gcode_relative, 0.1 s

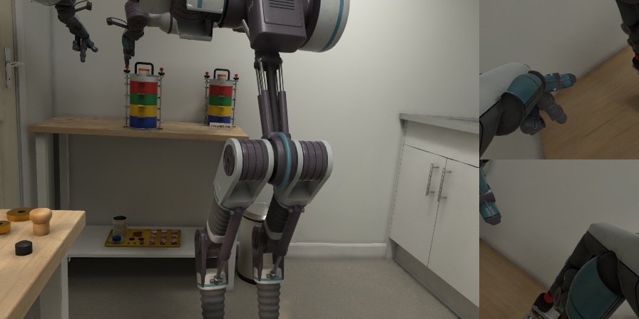R 706 359 1065, 31 0 -95, 95 1 31, 0, tips 29 54 100, 26 60 154, 8 54 93. L 684 555 1071, 1 0 -100, -98 22 -1, 0, tips 73 -104 112, 29 -83 159, 9 -55 93. Base. Camera -1094 407 1023, 93 -30 -20, -29 -95 7

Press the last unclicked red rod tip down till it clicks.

T1 G91 G1 X-0.1 Y0.1 Z9.0 A0.1 B-0.2 C0.0 S0.0
